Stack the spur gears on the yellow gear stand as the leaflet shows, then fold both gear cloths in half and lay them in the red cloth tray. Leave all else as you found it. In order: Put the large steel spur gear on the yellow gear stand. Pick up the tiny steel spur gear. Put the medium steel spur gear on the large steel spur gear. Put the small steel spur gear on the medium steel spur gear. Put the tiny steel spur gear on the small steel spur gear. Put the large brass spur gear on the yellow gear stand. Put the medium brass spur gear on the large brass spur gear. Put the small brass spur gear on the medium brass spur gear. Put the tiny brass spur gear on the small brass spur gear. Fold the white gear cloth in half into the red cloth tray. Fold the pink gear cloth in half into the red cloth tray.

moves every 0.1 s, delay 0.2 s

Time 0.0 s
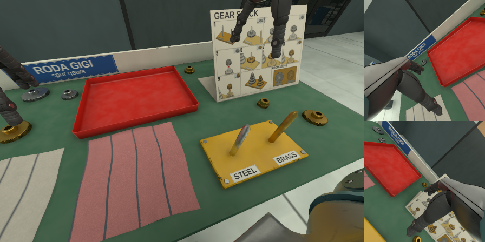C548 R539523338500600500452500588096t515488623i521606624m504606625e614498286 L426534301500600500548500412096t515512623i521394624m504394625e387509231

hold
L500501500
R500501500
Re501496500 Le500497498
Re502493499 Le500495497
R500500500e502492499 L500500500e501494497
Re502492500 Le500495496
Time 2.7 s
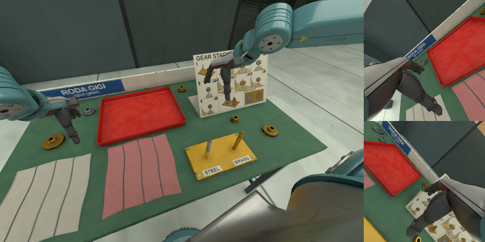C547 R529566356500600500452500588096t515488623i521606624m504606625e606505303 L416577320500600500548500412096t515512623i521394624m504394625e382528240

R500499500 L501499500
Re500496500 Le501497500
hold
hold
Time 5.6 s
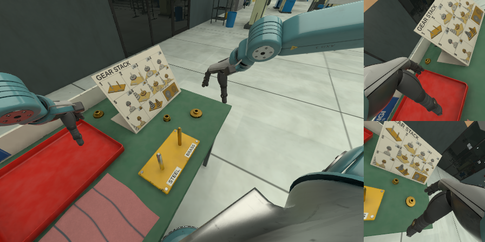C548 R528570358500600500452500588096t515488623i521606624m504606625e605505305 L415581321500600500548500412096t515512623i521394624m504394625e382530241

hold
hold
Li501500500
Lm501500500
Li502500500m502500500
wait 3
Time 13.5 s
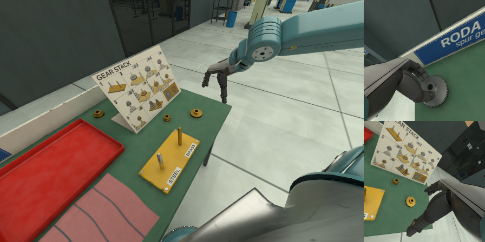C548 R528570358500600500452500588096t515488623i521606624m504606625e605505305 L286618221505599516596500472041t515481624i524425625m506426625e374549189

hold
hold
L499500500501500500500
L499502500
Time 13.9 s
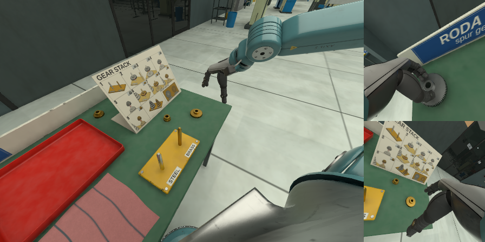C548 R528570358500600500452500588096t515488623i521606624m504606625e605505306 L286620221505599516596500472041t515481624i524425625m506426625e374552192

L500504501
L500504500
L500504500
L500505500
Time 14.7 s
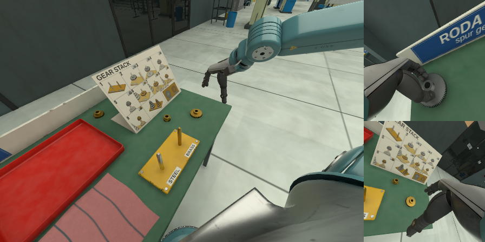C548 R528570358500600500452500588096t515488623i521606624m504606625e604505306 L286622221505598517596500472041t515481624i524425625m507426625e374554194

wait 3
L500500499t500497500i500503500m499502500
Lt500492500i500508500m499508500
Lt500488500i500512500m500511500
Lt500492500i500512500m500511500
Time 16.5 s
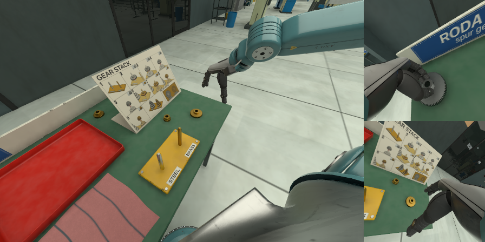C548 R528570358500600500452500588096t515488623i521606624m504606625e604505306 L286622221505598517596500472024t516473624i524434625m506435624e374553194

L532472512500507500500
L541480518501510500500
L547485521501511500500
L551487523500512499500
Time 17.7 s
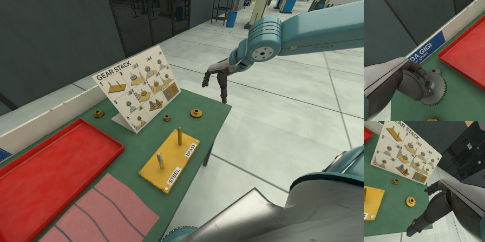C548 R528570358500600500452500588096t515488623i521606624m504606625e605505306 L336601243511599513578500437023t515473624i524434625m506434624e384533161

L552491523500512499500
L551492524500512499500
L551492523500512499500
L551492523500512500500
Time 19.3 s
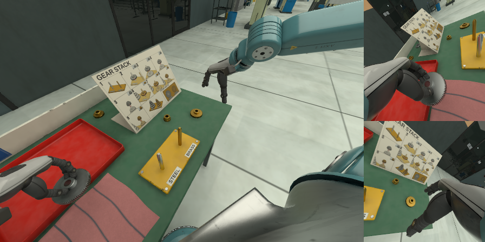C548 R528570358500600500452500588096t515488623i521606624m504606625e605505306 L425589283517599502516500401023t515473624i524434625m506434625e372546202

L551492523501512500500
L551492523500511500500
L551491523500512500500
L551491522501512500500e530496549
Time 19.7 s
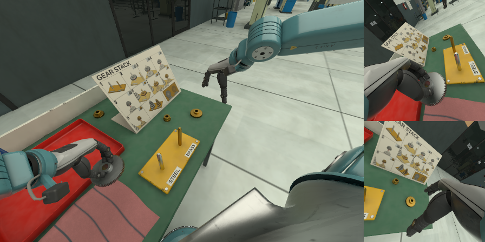C548 R528570358500600500452500588096t515488623i521606624m504606625e605505306 L444587292517598500500500400023t515473624i524434625m506434625e377549228

L551492522501512499500e532495545
L545495520501510499500e531497537
L536500516500508500500e526500527
L522504510501506500500e517503515
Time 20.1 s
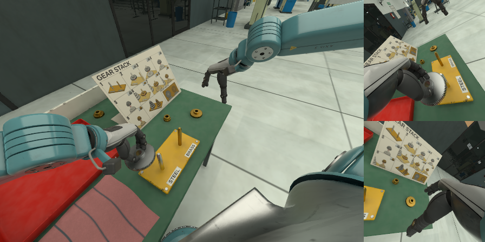C548 R528570358500600500452500588096t515488623i521606624m504606625e604505306 L469584303517599496480500402023t515473624i524434625m506434625e390548251

L509509503e506507504
L501509500e500506499
hold
hold
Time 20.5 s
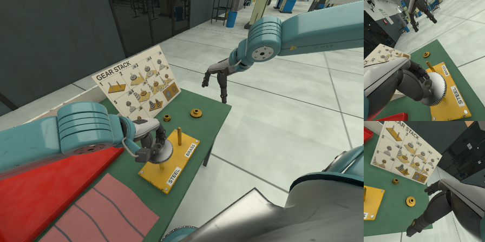C548 R528570358500600500452500588096t515488623i521606624m504606625e604505306 L480587308516599495472500404023t515473624i524434625m506434625e397550258

hold
L499498499
L499498498499500500500
L499500498
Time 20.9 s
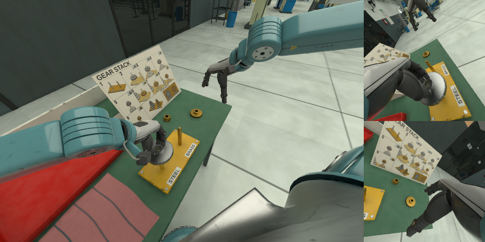C548 R528570358500600500452500588096t515488623i521606624m504606625e605505305 L480588308516599496472500404023t515473624i524434625m506434625e397550258

L499502499
L500503500
L500503500
L500504500
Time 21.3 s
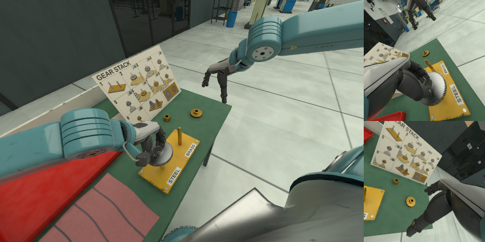C548 R528570358500600500452500588096t515488623i521606624m504606625e605505306 L479589307516599495472499404023t515473624i524434625m506434625e397551258

L500504500
L500502500
hold
hold
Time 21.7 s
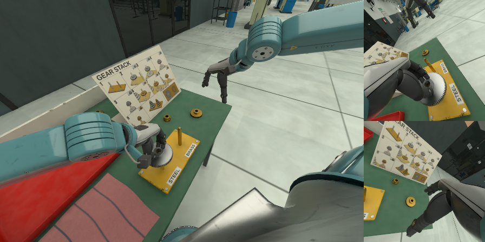C548 R528570358500600500452500588096t515488623i521606624m504606625e605505306 L479591307516599495472499404023t515473624i524434625m506434625e397552257

L500500500
L501511500
L501524500500500499500
L501534500500500498500
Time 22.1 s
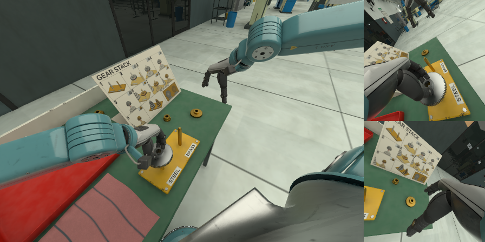C548 R528570358500600500452500588096t515488623i521606624m504606625e605505306 L479592307516599495472499404023t515473624i524434625m506434624e397553257

L501537500500500497500
L500536500499500495500e499522488
L500533500499500493500e498520487
L501526500499500495500e499516490
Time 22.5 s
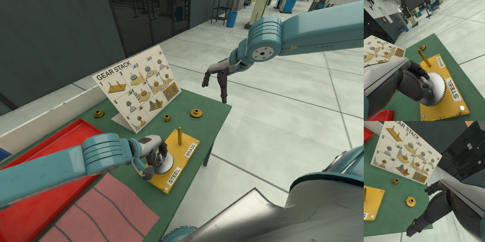C548 R528570358500600500452500588096t515488623i521606624m504606625e605505306 L479607307519598494472500404023t514473624i524434625m506434624e397562254

L501517500e501510494
L501507500500500499500e501504498
L501503500t505473491i498514496m500512495e500501499
Lt502491498i499505499m500504499
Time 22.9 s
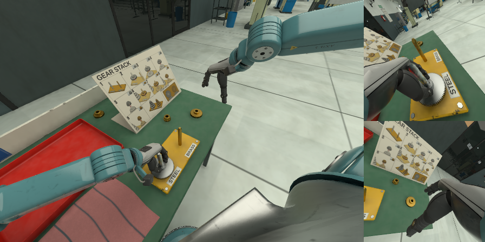C548 R528570358500600500452500588096t515488623i521606624m504606625e605505306 L479618307525597493472500404023t514473624i524434625m506434625e397568250

Lt500501500i500499500m500499500
Li500499500m500498500
Lt500501500i500498500m500498500
Lt500501500i500497500m500498500
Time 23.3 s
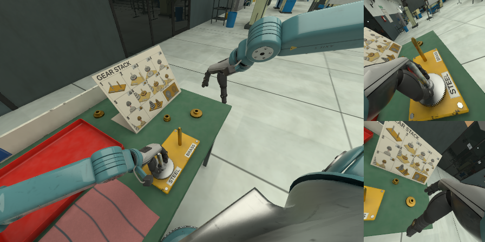C548 R528570358500600500452500588096t515488623i521606624m504606625e605505306 L479618307525597493472500404027t514476624i524433625m506433625e397569250

Lt501505500i500494500m500494500
Lt502507500i500494500m500493501
L500500500t501505500m500495501
Lt501501500
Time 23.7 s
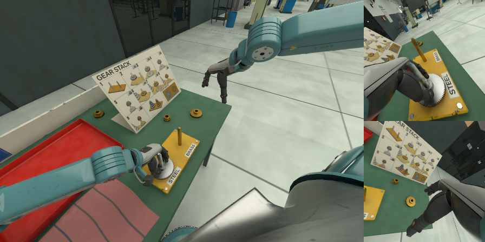C548 R528570358500600500452500588096t515488623i521606624m504606625e604505306 L479618307525596493472500404033t514478624i524430625m506430625e397569250

Lm500499500
Li500499500
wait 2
R498489493500498500500 L501483500501500504500
R496477486500496500500 L501465500502500509500
R495468481500494500500 L502452499503500512500
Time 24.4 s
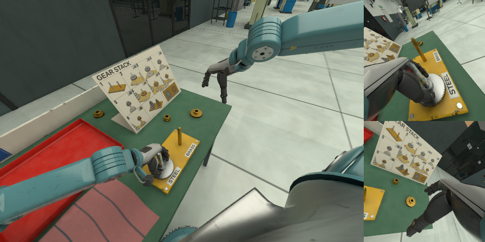C548 R528570358500600500452500588096t515488623i521606624m504606625e604505306 L479618307525597493472500404041t515481624i524425625m506425625e397569250

R494464478500493500500 L501449498504500513500e508462524
R494463477499493500500 L495449497504499512500e505459519
R494465478499493500500 L487453493502497510500
R495471482500494500500 L473462488501494506500
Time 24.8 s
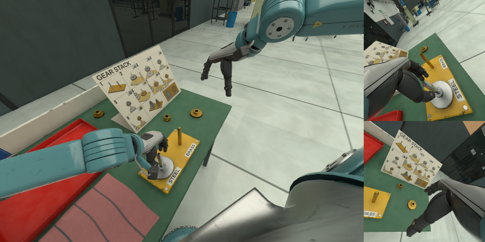C548 R526556349500600501444499583096t515488623i521606624m504606625e607502301 L479597307508600498472501404041t515481624i524425625m506425625e399556258

R496479487500496500500 L461472484500492503500
R497489493499498500500 L455477481499491501500
R499496498 L454477481499491500500
L454477481500491500500e470484461
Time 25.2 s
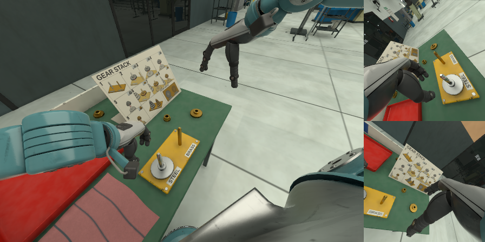C547 R524544342500600501438499578096t515488623i521606624m504606625e608500297 L466581301500600500482500402041t515481624i524425625m506425625e394544256

L454477481500491500500e474484459
L455478481499491500500e476486457
L455478482499491500500
L454477482500491500500
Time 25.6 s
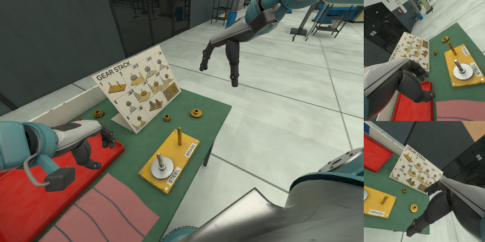C547 R524544342500600500437500578096t515488623i521606624m504606625e608499297 L446571293500600501495501400041t515481624i524425625m506425625e381538239

L454477481499491500500
R500500500 L455477481499490500500
L455477482500490500500
L455477481500491501500
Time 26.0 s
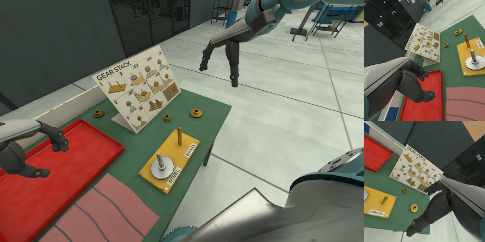C547 R524544342500600500437500578096t515488623i521606624m504606625e608499297 L429563286500600500507500400041t515481624i524425625m506425625e373534219

L455477481499491501500
L455477481499491500500
L457478483500491500500
L464482485500493501500
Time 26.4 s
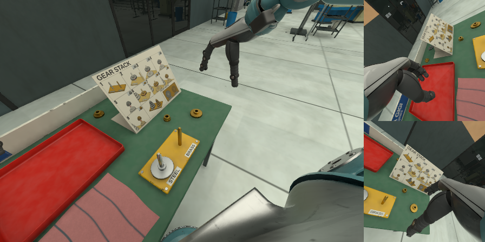C547 R524544342500600500437500578096t515488623i521606624m504606625e608499297 L407552276500600500523500403041t515481624i524425625m506425625e371532200

L473487489500495501500
L485493494500497500500
hold
hold
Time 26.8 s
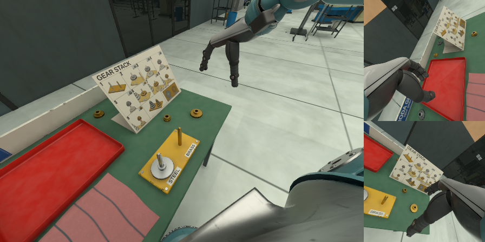C547 R524544342500600500438500578096t515488623i521606624m504606625e608499297 L393545270500600500532500405041t515481624i524425625m506425625e373531190

L500500500
hold
B500497501
B500492503
B501486506
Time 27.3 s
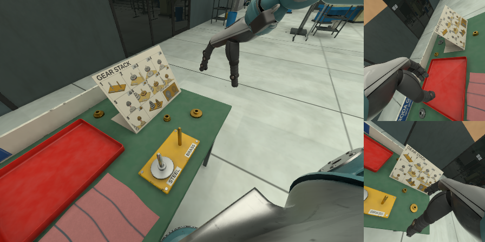C547 R524544342500600500438500578096t515488623i521606624m504606625e607499297 L392544270500600500532500405041t515481624i524425625m506425625e373531189

B501480508
B502474510
B502468512
B502463514
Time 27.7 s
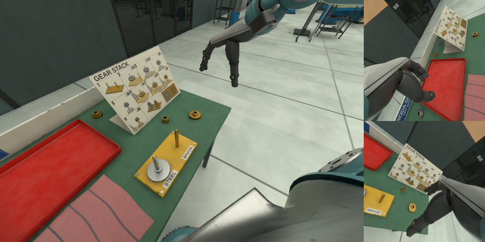C547 R524544342500600500438500578096t515488623i521606624m504606625e607499296 L392544270500600500532500405041t515481624i524425625m506425625e372531189

B502459517
B503455519
B504450520
B504446521
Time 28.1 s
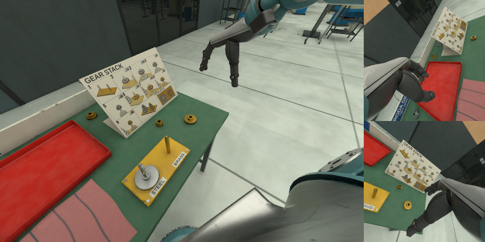C547 R524544342500600500438500578096t515488623i521606624m504606625e606499295 L392544270500600500532500405041t515481624i524425625m506425625e370531189

B504442523
B504439524
B504436525
B505434526
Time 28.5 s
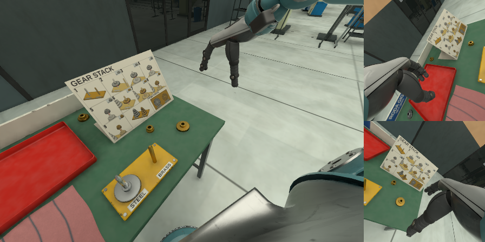C547 R524544342500600500438500578096t515488623i521606624m504606625e605499294 L392544270500600500532500405041t515481624i524425625m506425625e369531188

B505432527
L500500501 B505430528
B505429528
B506429528
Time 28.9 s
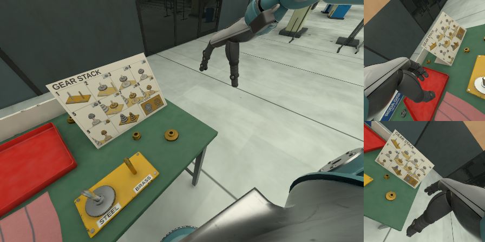C548 R524544342500600500438500578096t515488623i521606624m504606625e605499294 L392544270500600500532500405041t515481624i524425625m506425625e369531188

B506429529
B505429529
B505430528
B505431527
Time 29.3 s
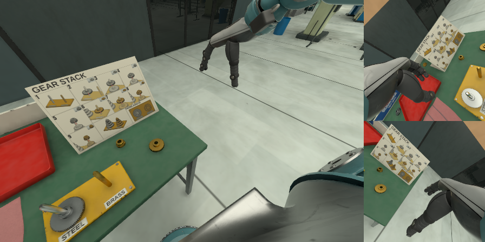C548 R524544342500600500438500578096t515488623i521606624m504606625e605499293 L392544270500600500532500405041t515481624i524425625m506425625e369531188

B505433526
B504435526
B504438525
B504441523
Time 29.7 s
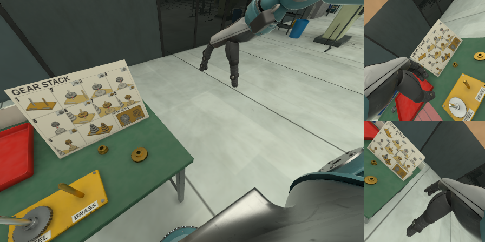C548 R524544342500600500438500578096t515488623i521606624m504606625e605499294 L392544270500600500532500405041t515481624i524425625m506425625e369531188

B504445522
B504449521
B503453519
B502457516
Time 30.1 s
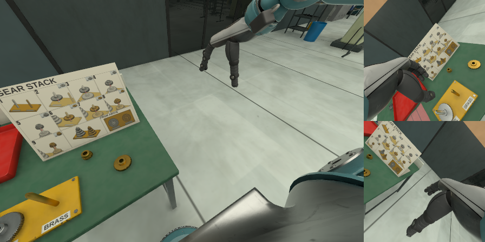C548 R524544342500600500438500578096t515488623i521606624m504606625e605499294 L392544270500600500532500405041t515481624i524425625m506425625e370531188

B502462515
B502468513
B502473511
B501478509
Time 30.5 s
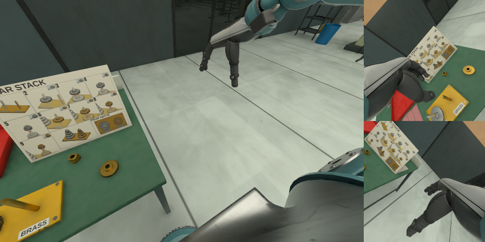C548 R524544342500600500438500578096t515488623i521606624m504606625e606499295 L392544270500600500532500405041t515481624i524425625m506425625e371531189

B501484506
B501490504
B500495502
B500497503
